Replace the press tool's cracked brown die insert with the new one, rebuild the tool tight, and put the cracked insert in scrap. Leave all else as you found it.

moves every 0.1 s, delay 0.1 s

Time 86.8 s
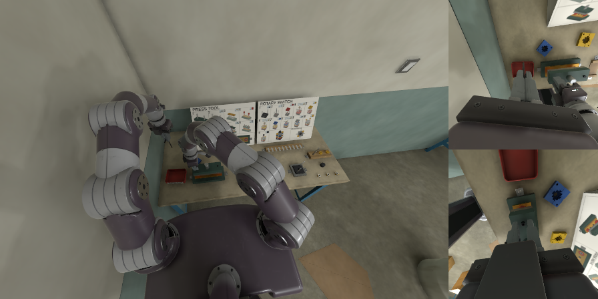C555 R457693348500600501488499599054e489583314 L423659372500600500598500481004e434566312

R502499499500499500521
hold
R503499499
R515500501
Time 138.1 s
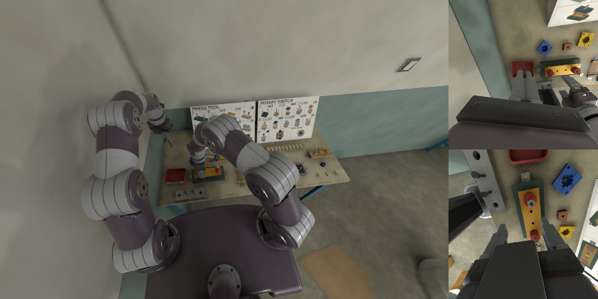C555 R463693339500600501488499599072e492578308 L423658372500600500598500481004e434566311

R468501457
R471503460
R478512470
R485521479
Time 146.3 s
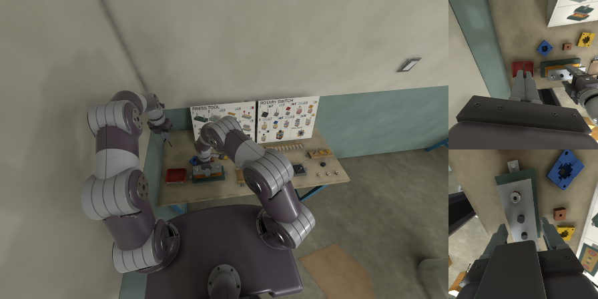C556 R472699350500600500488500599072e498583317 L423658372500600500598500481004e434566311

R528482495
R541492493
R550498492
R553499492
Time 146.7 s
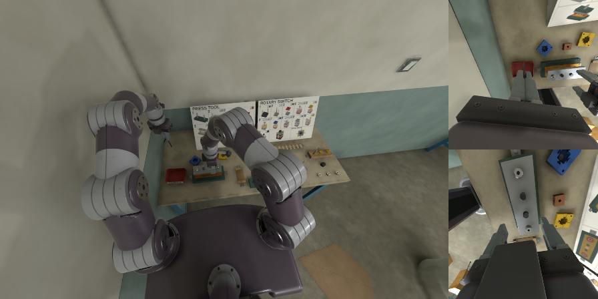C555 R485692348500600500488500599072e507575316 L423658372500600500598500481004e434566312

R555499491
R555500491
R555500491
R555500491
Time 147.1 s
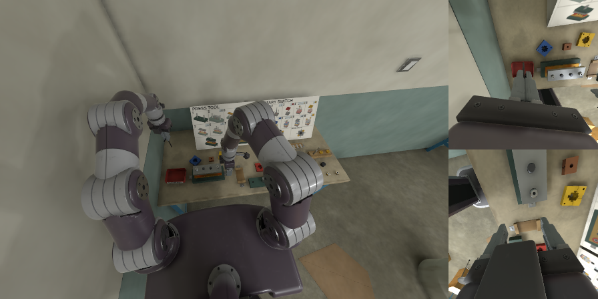C555 R508692345499600500488500599072e520571317 L423658372500600500598500481004e434566312

R555499492
R554500491
R555500491
R555500491
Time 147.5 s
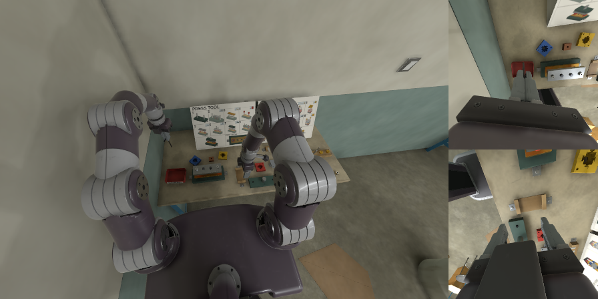C555 R530692341499600500488500599072e535569317 L423658372500600500598500481004e434566312

R553500491
R549503493
R538513494
R525523496
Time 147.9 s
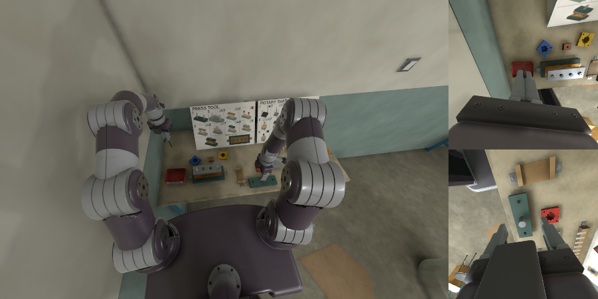C555 R552695337499600500488500599072e549570317 L423658372500600500598500481004e433566312

R512529497
R504527499
R501516499
R500505499
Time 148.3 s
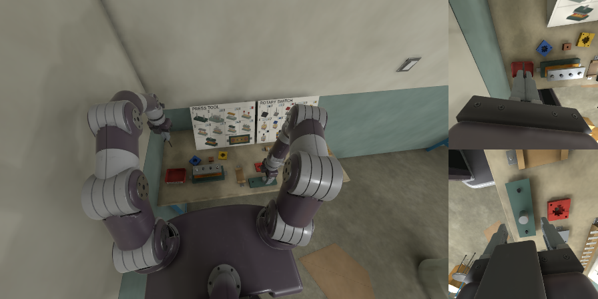C556 R556705337500600499488501599072e552579322 L423658372500600500598500481004e433566311

R500500499
hold
hold
hold
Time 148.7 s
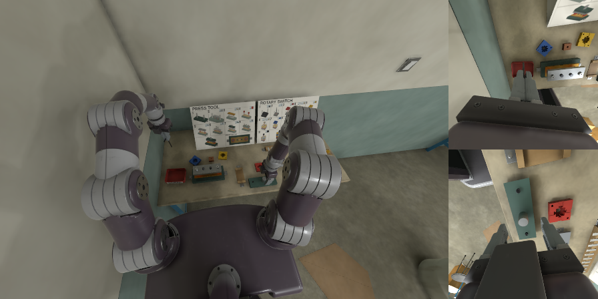C555 R556706337500600500488500599072e552580322 L423658372500600500598500481004e433566312

hold
R499499499
hold
hold
hold
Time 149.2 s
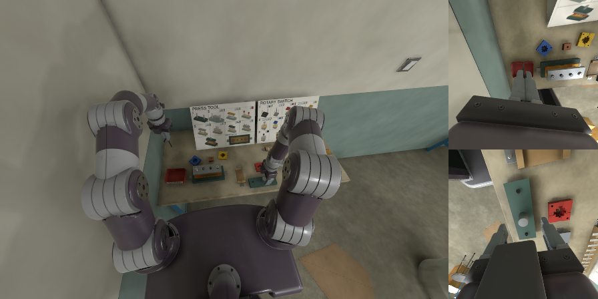C555 R555706337500600500488500599072e552580322 L423658372500600500598500481004e433566312

R500510499
R500521499
R500527499
R500528500
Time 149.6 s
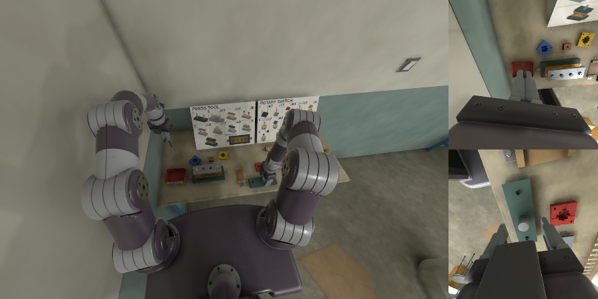C555 R555713337500600500488500599072e553587325 L423658372500600500598500481004e433566312

R500526499
R500521498
R500512498
hold
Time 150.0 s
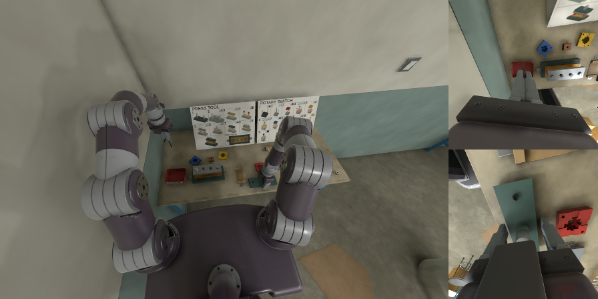C555 R555723336500600500488500599072e553595327 L423658372500600500598500481004e433566311

hold
R500499500501500500460
R500499500500500500460
R500499499500500500460
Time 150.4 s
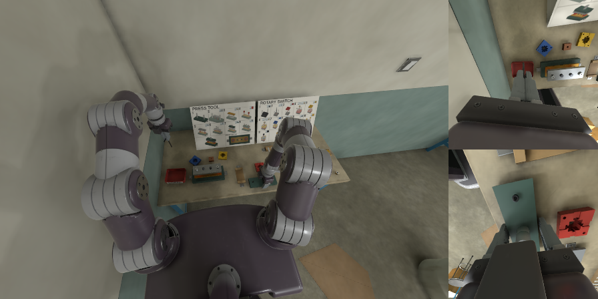C555 R556723337500600500488500599056e553596328 L423658372500600500598500481004e433566312

R500499499500500500490
R500499499500500500490
R500499499500500500490
hold
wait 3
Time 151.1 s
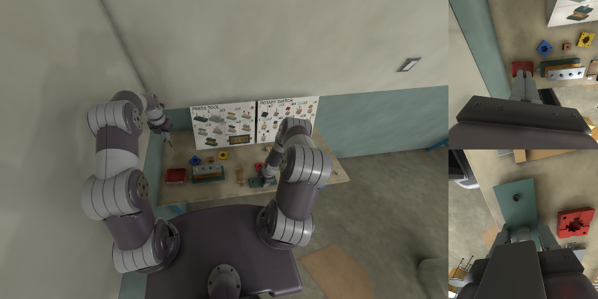C555 R556723337500600500488500599056e553595328 L423658372500600500598500481004e433566312

R500485500
R500470499e497474488
R500451500e496457480 Le500502501
R499435499e494449476 Le500503501
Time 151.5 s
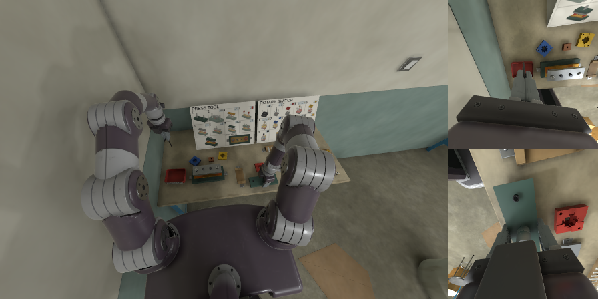C556 R555713335500600500488500599056e552586322 L423658371500600500598500481004e433566310

R497434500e493450476 Le500504501
R493445501e491459481 Le500504501
R481464502
R468478506
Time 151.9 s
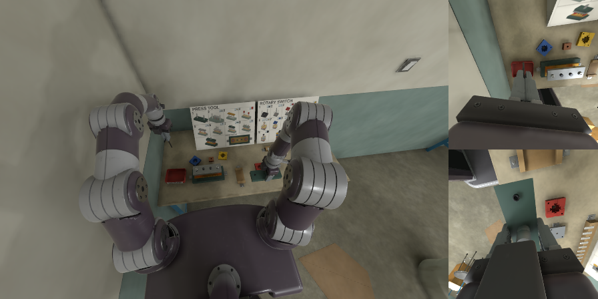C555 R552693337500600500488500599056e547569315 L423658372500600500598500481004e433568311

R455489507
R446492509
R442492508
R441492508
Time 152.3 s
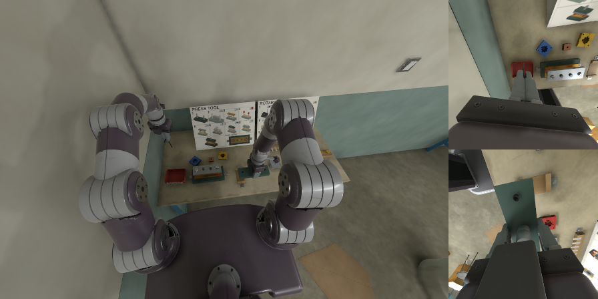C556 R531692340501600499488501599056e533569315 L423659371500600500598500481004e433568310

R442493508500499501500
R442493508
R442492509
R441492509
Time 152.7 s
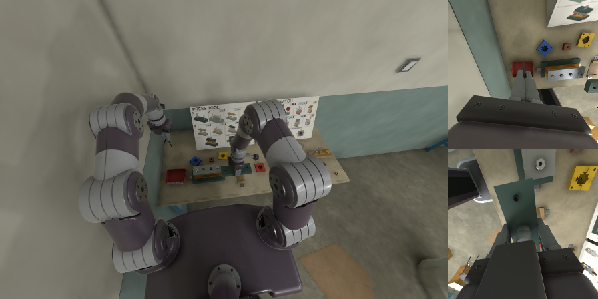C556 R507692344500600498488502599056e518571316 L423659371500600500598500481004e434568310

R441492509
R442492509
R443492509501500501500
R447493508
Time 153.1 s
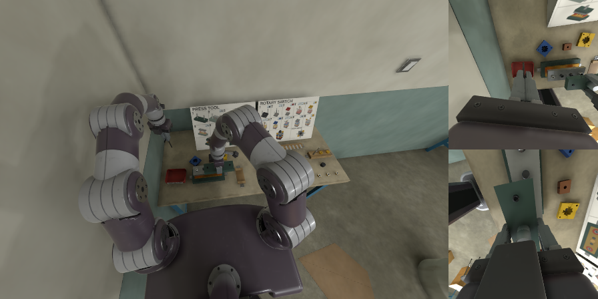C556 R484692347501600498488502599056e505576315 L423659371500600500598500481004e434568310

R460498506501500501500
R477503503
R490501501
R497495501
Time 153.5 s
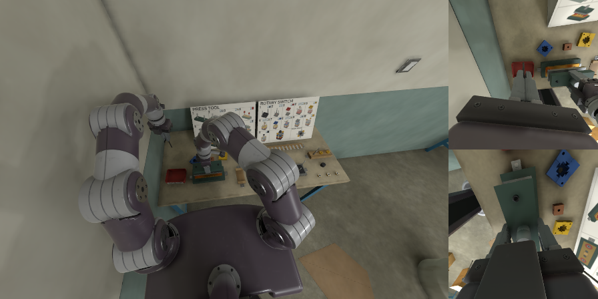C556 R473696349501600498488502599056e498582316 L423659371500600500598500481004e434568310

hold
hold
R500493500
R500494501
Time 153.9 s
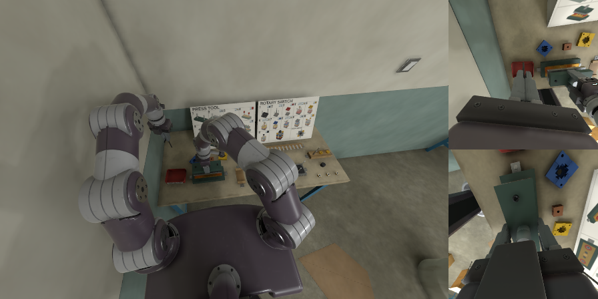C556 R472696350500600499488501599056e498582316 L423659371500600500598500481004e434568310

R500497500
R500499499
R501499499
R501499499
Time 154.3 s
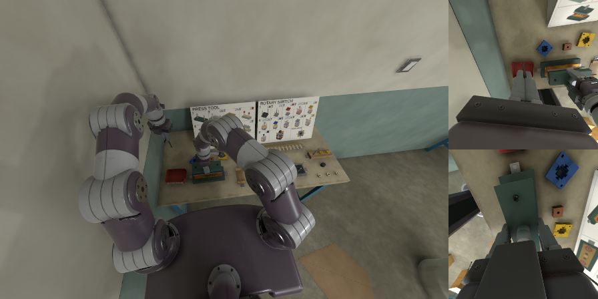C556 R472697350500600499488501599056e498583317 L423659371500600500598500481004e434568310

R501502500
R500502500
R500498500
R500495500500500501500
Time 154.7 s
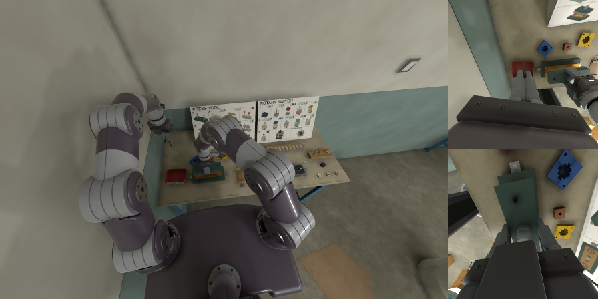C556 R472700350500600499488501599056e497585317 L423659372500600500598500481004e434568311

hold
hold
R500500500500500500516
R500499500
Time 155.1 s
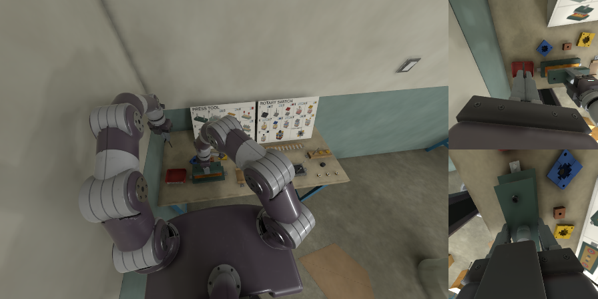C555 R471699351500600499488501599072e497586318 L423659372500600500598500481004e434568311

R503500497499500500500
hold
hold
hold
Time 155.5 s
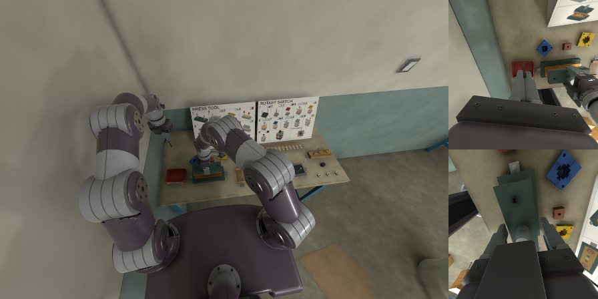C555 R472700350500600498488502599072e497586318 L423659372500600500598500481004e434568311

hold
hold
hold
R502499498
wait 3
R501485499
